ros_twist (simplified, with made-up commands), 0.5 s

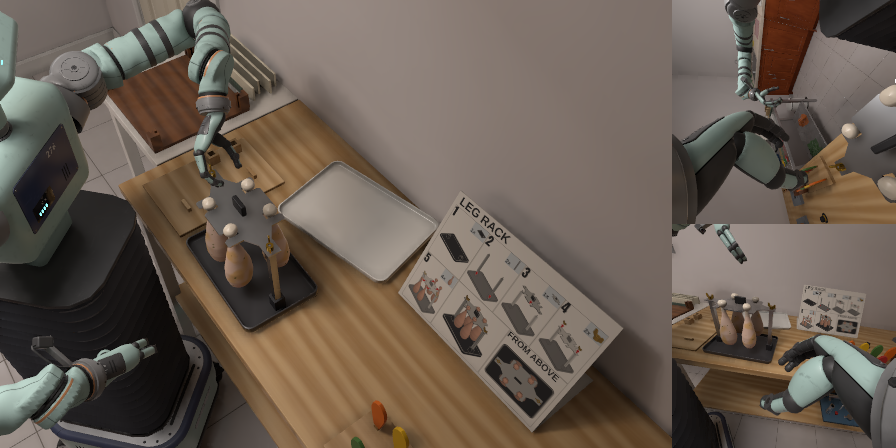R 341 -276 266, -33 50 -80, 84 55 0, 46, tips 12 10 105, 18 68 105, 4 69 105. L 427 78 377, 56 -23 -80, 39 92 0, 46, tips 13 -10 105, 18 -69 105, 4 -69 105. Base. Camera 815 -722 1262, -13 62 -77, 98 20 0

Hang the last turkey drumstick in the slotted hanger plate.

right_twist: {linear: {x: 0.000, y: 0.000, z: 0.000}, angular: {x: 0.00, y: 0.00, z: 0.00}}
right_gripper: {position: 0.046}
right_thumb: {thumb_x: 0.000, thumb_y: 0.000, thumb_z: 0.000}
right_index: {index_x: 0.000, index_y: 0.000, index_z: 0.000}
right_middle: {middle_x: 0.000, middle_y: 0.000, middle_z: 0.000}
left_twist: {linear: {x: -0.031, y: -0.040, z: -0.167}, angular: {x: 0.00, y: 0.00, z: 0.06}}
left_gripper: {position: 0.046}
left_thumb: {thumb_x: 0.000, thumb_y: 0.000, thumb_z: 0.000}
left_index: {index_x: 0.000, index_y: 0.000, index_z: 0.000}
left_middle: {middle_x: 0.000, middle_y: 0.000, middle_z: 0.000}
cmd_vel: {linear: {x: 0.000, y: 0.000}, angular: {z: 0.000}}
